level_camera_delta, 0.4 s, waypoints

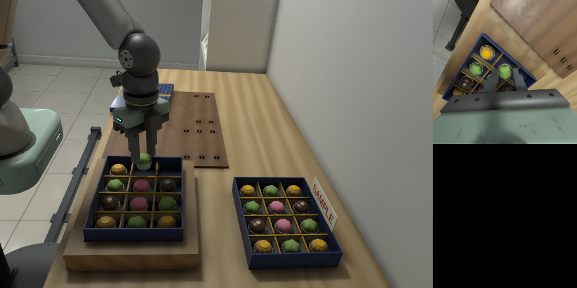R -125 429 631, 0 100 1, 64 -1 77, 33. Base. Camera 528, 4 52 85, 100 -8 0

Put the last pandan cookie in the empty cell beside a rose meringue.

R500529500500500500497 B500500500
